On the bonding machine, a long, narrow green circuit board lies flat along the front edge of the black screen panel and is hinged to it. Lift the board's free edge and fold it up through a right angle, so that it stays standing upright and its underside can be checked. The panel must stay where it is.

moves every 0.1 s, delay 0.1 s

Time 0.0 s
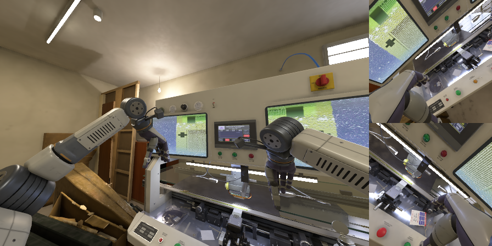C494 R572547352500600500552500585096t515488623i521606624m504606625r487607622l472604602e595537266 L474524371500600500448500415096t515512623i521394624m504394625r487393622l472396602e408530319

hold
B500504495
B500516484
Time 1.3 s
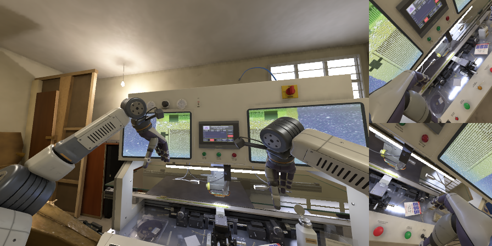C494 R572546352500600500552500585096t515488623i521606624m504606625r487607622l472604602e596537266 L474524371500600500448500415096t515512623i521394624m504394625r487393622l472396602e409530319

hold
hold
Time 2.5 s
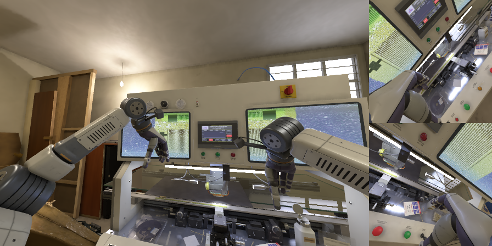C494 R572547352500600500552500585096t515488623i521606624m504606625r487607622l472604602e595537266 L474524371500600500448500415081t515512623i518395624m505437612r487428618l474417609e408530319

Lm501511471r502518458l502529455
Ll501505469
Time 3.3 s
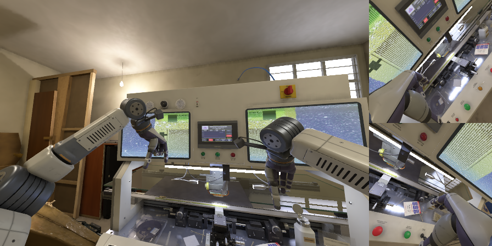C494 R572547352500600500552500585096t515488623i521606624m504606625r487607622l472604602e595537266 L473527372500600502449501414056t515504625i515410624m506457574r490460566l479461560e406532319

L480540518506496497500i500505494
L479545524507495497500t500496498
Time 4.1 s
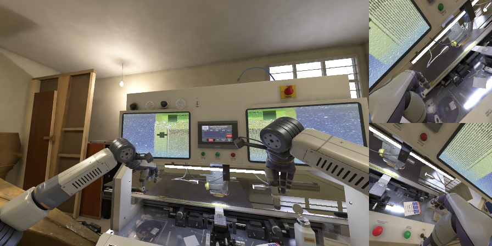C494 R572547352500600500552500585096t515488623i521606624m504606625r487607622l472604602e595537266 L462558396507597521460523411032t515487622i516422618m506457573r490460565l479461559e393556317

L498531547509495497500l500500501e502506504
L501529549509494497500t500502497e507502508
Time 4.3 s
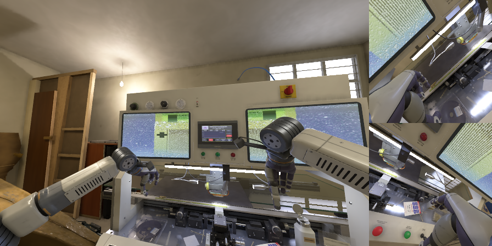C494 R572547352500600500552500585096t515488623i521606624m504606625r487607622l472604602e595537266 L461566407509595528465530411040t514491618i515415618m506457575r490460566l479461560e393558318

L504527550509494497500e512498512
L507525552509494496500e516494514
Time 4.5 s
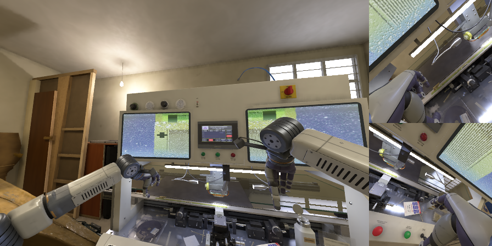C494 R572547352500600500552500585096t515488623i521606624m504606625r487607622l472604602e595537266 L462571417510594534469535412041t515491617i515415618m506457575r490460566l479461560e395557320

L509523551509495496500
L510522551509495496500
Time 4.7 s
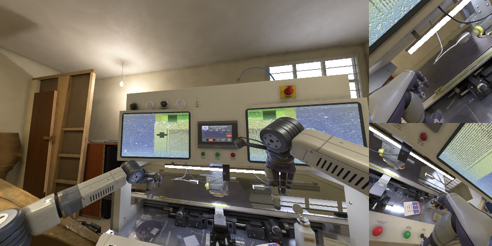C494 R572547352500600500552500585096t515488623i521606624m504606625r487607622l472604602e595537266 L463574425510592538472539413041t516491617i515415618m506457575r490460566l479461560e399556323

L510522551508495496500
L510520545507495497500
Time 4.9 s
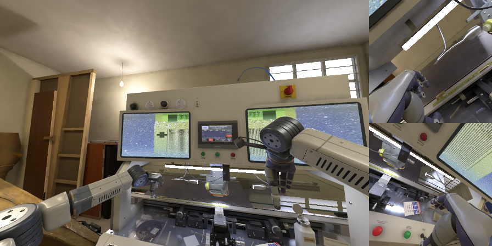C494 R572546352500600500552500585096t515488623i521606624m504606625r487607622l472604602e595536266 L465578435511590543476545414041t516491617i515415618m506457575r490460566l479461560e404555327

L509515535506496498500
L506508521
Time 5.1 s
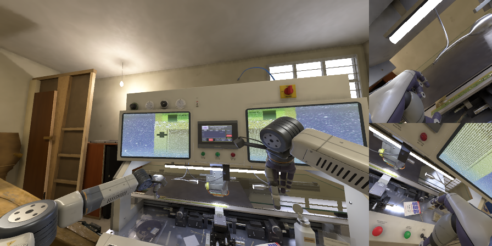C494 R572547352500600500552500585096t515488623i521606624m504606625r487607622l472604602e595536266 L466582442511588547478548415041t516491617i515415618m506457575r490460566l479461560e409555330

L503502510503499499500
hold
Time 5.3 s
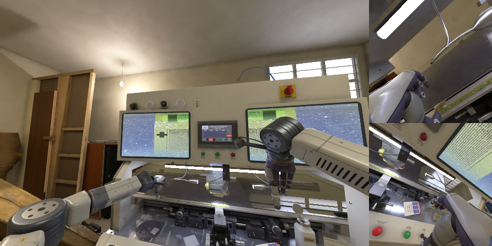C494 R572547352500600500552500585096t515488623i521606624m504606625r487607622l472604602e595536266 L467582445511587548479549416041t516491617i515415618m506457575r490460566l479461560e411556332

hold
hold
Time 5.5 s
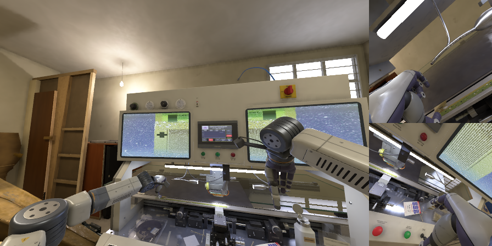C494 R572546352500600500552500585096t515488623i521606624m504606625r487607622l472604602e595537266 L467582445512586549480550416041t516491617i515415618m506457575r490460566l479461560e411556332

L500501500
L500502501
L500504501
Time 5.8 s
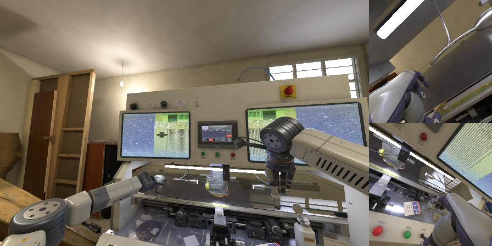C494 R572547352500600500552500585096t515488623i521606624m504606625r487607622l472604602e595537266 L467582445512586549480550416041t516491617i515415618m506457575r490460566l479461560e411556332

L501505502
L501505502
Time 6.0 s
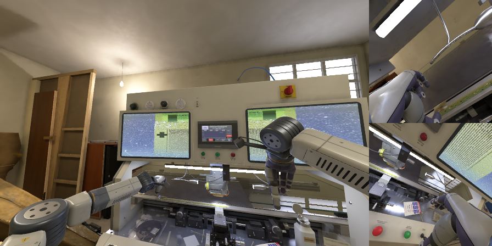C494 R572547352500600500552500585096t515488623i521606624m504606625r487607622l472604602e595537266 L467583445512586549480550416041t516491617i515415618m506457575r490460566l479461560e411556332

L501504502
L500503502
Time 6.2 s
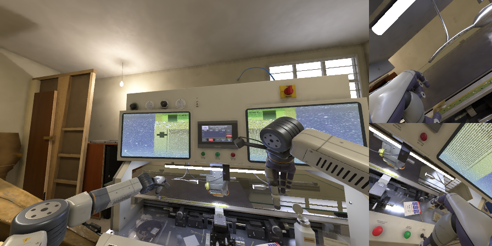C494 R572547352500600500552500585096t515488623i521606624m504606625r487607622l472604602e595537266 L468584445512586549480550416041t516491617i515415618m506457575r490460566l479461560e411556332

L500503502
L500503502
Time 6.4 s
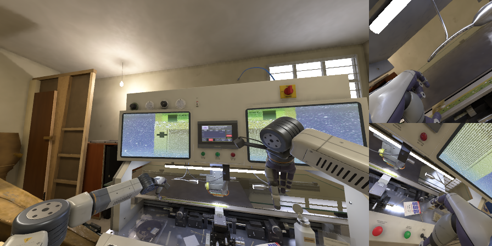C494 R572547352500600500552500585096t515488623i521606624m504606625r487607622l472604602e595537266 L468585446512586549480550416041t516491617i515415618m506457575r490460566l479461560e412556332

L501503502
L501503502e503496501
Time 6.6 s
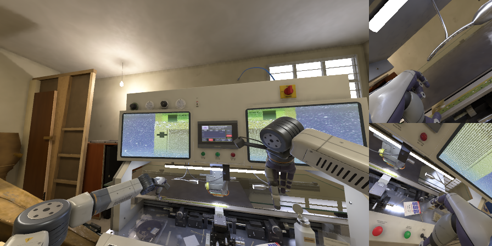C494 R572547352500600500552500585096t515488623i521606624m504606625r487607622l472604602e595537266 L468585446512586549480550416041t516491617i515415618m506457575r490460566l479461560e412557333

L500503502e503497502
L500502502
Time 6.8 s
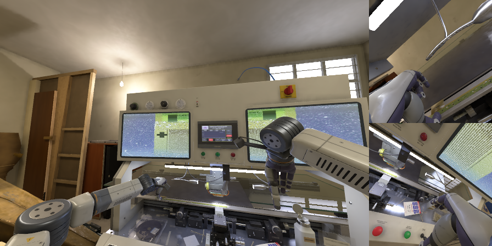C494 R572547352500600500552500585096t515488623i521606624m504606625r487607622l472604602e595536266 L468586447512586549480550416041t516491617i515415618m506457575r490460566l479461560e412556333

L501503502
L501504502
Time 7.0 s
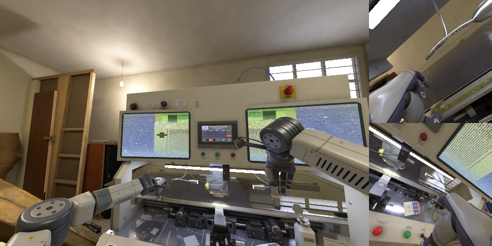C494 R572547352500600500552500585096t515488623i521606624m504606625r487607622l472604602e595537266 L468586447512586549480550416040t515491617i515415618m506457575r490460566l479461560e413556333

L500500500t499501501
hold
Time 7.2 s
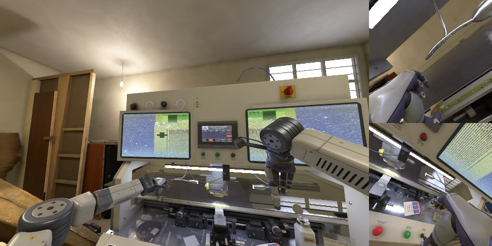C494 R572547352500600500552500585096t515488623i521606624m504606625r487607622l472604602e595537266 L468586447512586549480550416040t515490617i515415618m506457575r490460566l479461560e413556333

Lt500502501
L500501500t500502500
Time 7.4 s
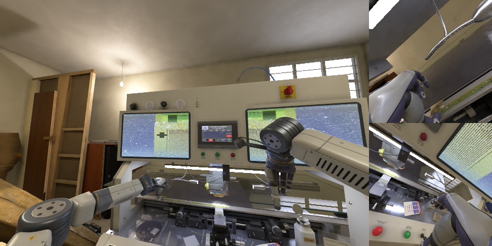C494 R572547352500600500552500585096t515488623i521606624m504606625r487607622l472604602e595537266 L468586447512586549480550416040t515491617i515415618m506457575r490460566l479461560e413556333

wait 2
L500501501t500503500
L500501502
L501501503
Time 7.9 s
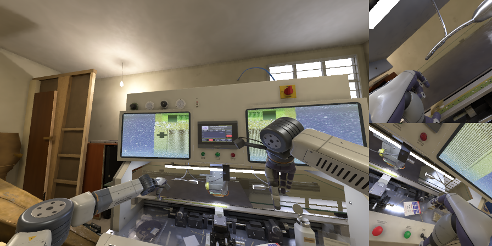C494 R572547352500600500552500585096t515488623i521606624m504606625r487607622l472604602e595537266 L468586447512586549480550416041t515491617i515415618m506457575r490460566l479461560e413556333

L501502503
hold
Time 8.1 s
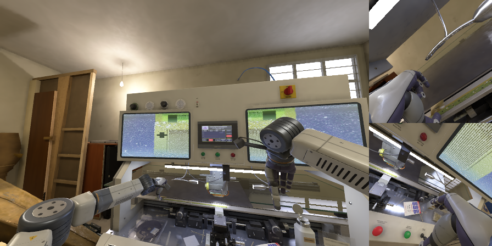C494 R572547352500600500552500585096t515488623i521606624m504606625r487607622l472604602e595537266 L468586448512587549480550416042t514492617i515415618m506457575r490460566l479461560e413556334

hold
Lt501501500
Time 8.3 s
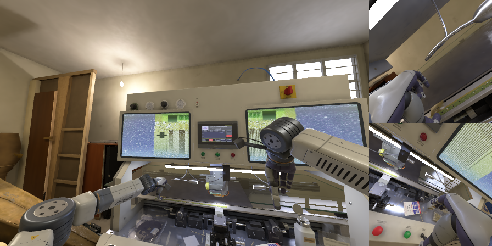C494 R572547352500600500552500585096t515488623i521606624m504606625r487607622l472604602e595537266 L468586448512587549480550416041t514492617i515415618m506457575r490460566l479461560e413556334

hold
Lt502501501
L500502502
L500502503
L500501504
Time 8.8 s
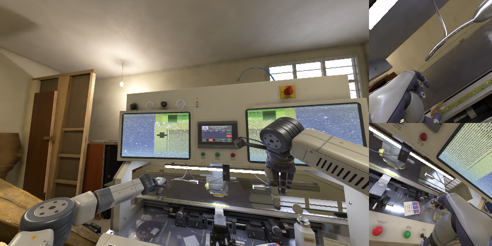C494 R572547352500600500552500585096t515488623i521606624m504606625r487607622l472604602e595537266 L468586448512587549480550416041t515492618i515415618m506457575r490460566l479461560e414556334

L500500503
L500499502
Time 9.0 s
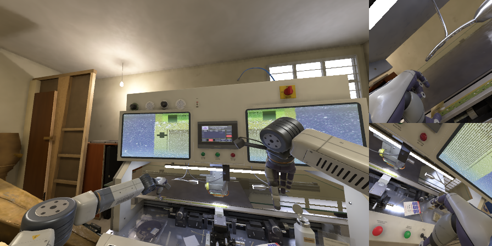C494 R572547352500600500552500585096t515488623i521606624m504606625r487607622l472604602e595537266 L468586448511587549480550416043t515493618i515415618m506457575r490460566l479461560e414556334

L500497502
L500495502t501499499
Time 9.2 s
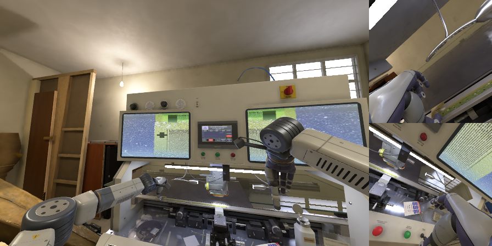C494 R572547352500600500552500585096t515488623i521606624m504606625r487607622l472604602e595537266 L468585448511587548480550416043t516494618i515415618m506457575r490460566l479461560e414556334

L501492503t500498499
L501491503
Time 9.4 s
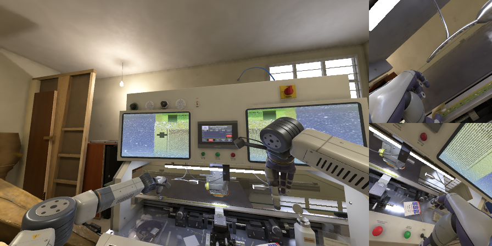C494 R572547352500600500552500585096t515488623i521606624m504606625r487607622l472604602e595537266 L468584449511587549480550416044t516494618i515415618m506457575r490460566l479461560e414555334

L502491505t499497499
L502493507t500497499
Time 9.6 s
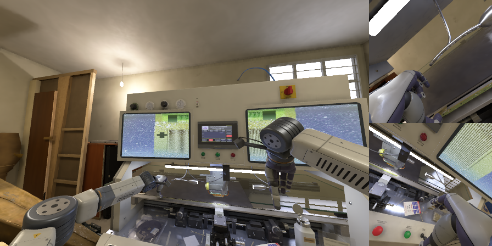C494 R572547352500600500552500585096t515488623i521606624m504606625r487607622l472604602e595537266 L468582449512587549480550416043t515493617i515415618m506457575r490460566l479461560e415555334

L502494508t499496500
L502496509t500498500
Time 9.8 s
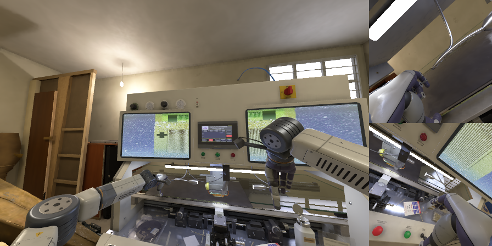C494 R572547352500600500552500585096t515488623i521606624m504606625r487607622l472604602e595537266 L469581450512587549480550416041t515491617i515415618m506457575r490460566l479461560e417554335

L502496508
L502497509
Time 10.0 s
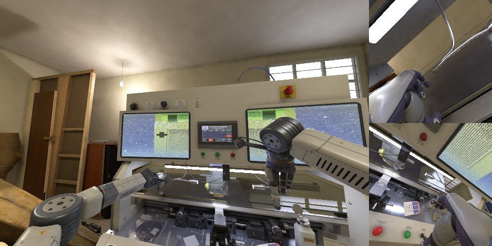C494 R572547352500600500552500585096t515488623i521606624m504606625r487607622l472604602e595537266 L469580452512587549480550416040t515490617i515415618m506457575r490460566l479461560e418554336

L501498508t500501500
L501499507t500501501
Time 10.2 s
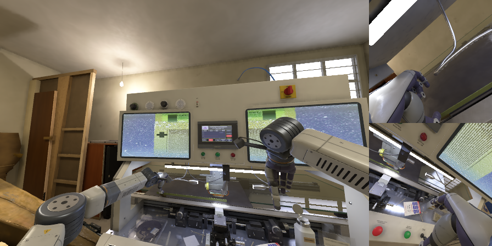C494 R572547352500600500552500585096t515488623i521606624m504606625r487607622l472604602e595537266 L469579453512587549480550416040t515491617i515415618m506457575r490460566l479461560e420554336

L501499506t500501501
L501498505
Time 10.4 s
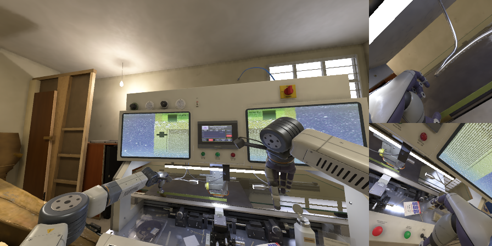C494 R572547352500600500552500585096t515488623i521606624m504606625r487607622l472604602e595537266 L470579455512587549480550416042t515493618i515415618m506457575r490460566l479461560e421554337

L501498503
L501496502
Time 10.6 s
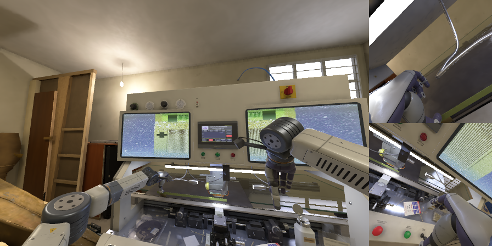C494 R572547352500600500552500585096t515488623i521606624m504606625r487607622l472604602e595537266 L470579455512587549480550416043t515494618i515415618m506457575r490460566l479461560e422554337

L500492501t500498499
L500490501t500497499
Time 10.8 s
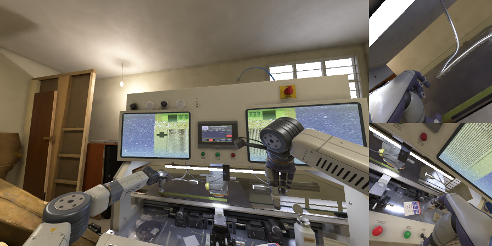C494 R572547352500600500552500585096t515488623i521606624m504606625r487607622l472604602e595537266 L470578455511587549480550416043t515494618i515415618m506457575r490460566l479461560e422553337

hold
Lt500499500
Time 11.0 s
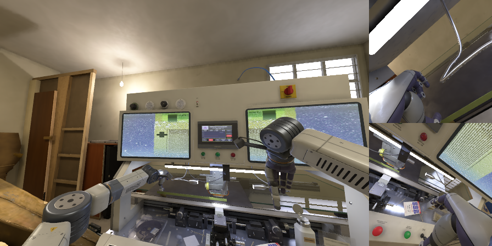C494 R572547352500600500552500585096t515488623i521606624m504606625r487607622l472604602e595537266 L470576455512586549480550416041t515491617i515415618m506457575r490460566l479461560e422553337

hold
Lt500501500
L500499498t500502503i500496505
L498495491t500512507i500482506
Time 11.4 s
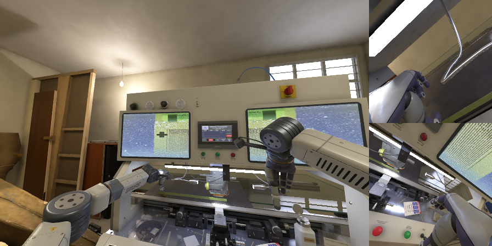C494 R572547352500600500552500585096t515488623i521606624m504606625r487607622l472604602e595537266 L470576455512586549480550416042t515492618i515413620m506457575r490460566l479461560e422553337

L495490480t499518506i500481504e480493490
L491486467e466495481
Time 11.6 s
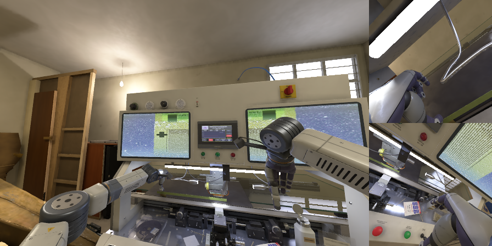C494 R572547352500600500552500585096t515488623i521606624m504606625r487607622l472604602e595537266 L469574450511586549480550416065t515506624i515396624m506457575r490460566l479461560e419552335

L489486456t502508500e459498476
L488488450t500504499
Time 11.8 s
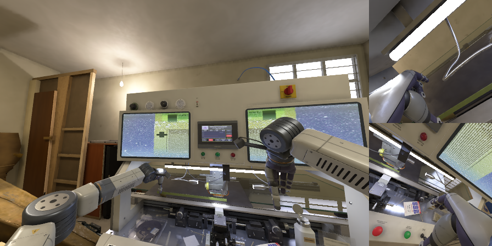C494 R572547352500600500552500585096t515488623i521606624m504606625r487607622l472604602e595537266 L467572444511586549480551416069t515510624i515394623m506457575r490460566l479461560e411552331

L488490448t500502499
L488491448
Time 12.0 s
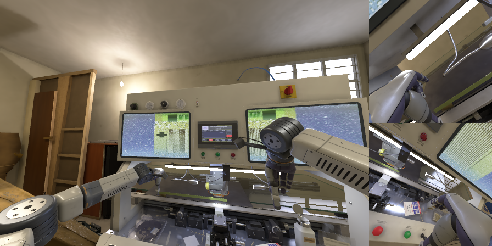C494 R572547352500600500552500585096t515488623i521606624m504606625r487607622l472604602e595537266 L465569434511586549480551416071t515512623i515394623m506457575r490460566l479461560e403554326

L488491448
L487492448
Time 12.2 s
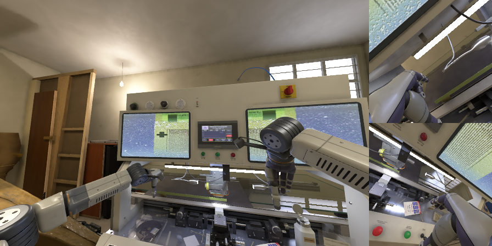C494 R572547352500600500552500585096t515488623i521606624m504606625r487607622l472604602e595537266 L462567422512586550480551416071t515512623i515394623m506457575r490460566l479461560e396557321

L487493450
L489495458
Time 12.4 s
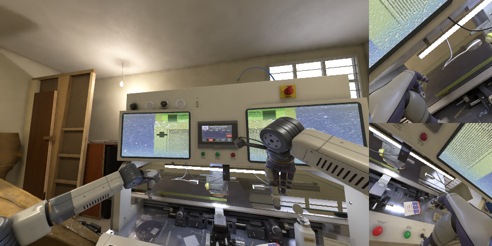C494 R572547352500600500552500585096t515488623i521606624m504606625r487607622l472604602e595537266 L460566415512586550480551416071t515512623i515394623m506457575r490460566l479461560e391562316

L493497470
L497498484
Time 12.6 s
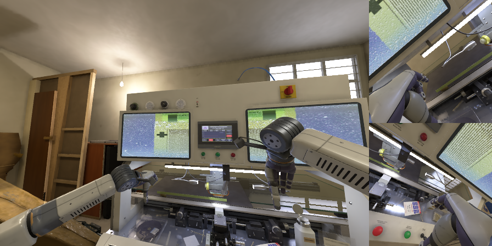C494 R572547352500600500552500585096t515488623i521606624m504606625r487607622l472604602e595537266 L459565408512586550480551416071t515512623i515394623m506457575r490460566l479461560e388565313

L499500494
hold
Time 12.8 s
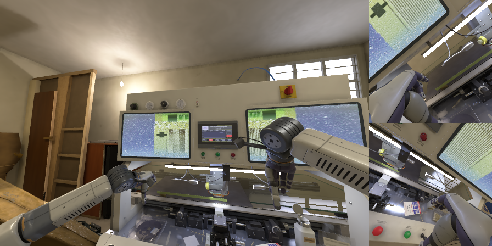C494 R572547352500600500552500585096t515488623i521606624m504606625r487607622l472604602e595537266 L458565406512586549480551416071t515512623i515394623m506457575r490460566l479461560e388566313

hold
hold
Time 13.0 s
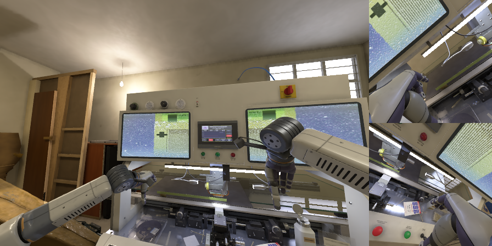C494 R572547352500600500552500585096t515488623i521606624m504606625r487607622l472604602e595537266 L458565406512586549480550416071t515512623i515394623m506457575r490460566l479461560e388566312

hold
hold
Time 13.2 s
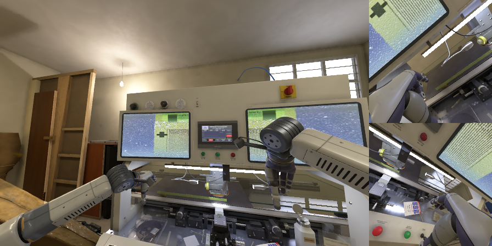C494 R572547352500600500552500585096t515488623i521606624m504606625r487607622l472604602e595537266 L458565406512586549480550416071t515512623i515394623m506457575r490460566l479461560e388566312

hold
hold
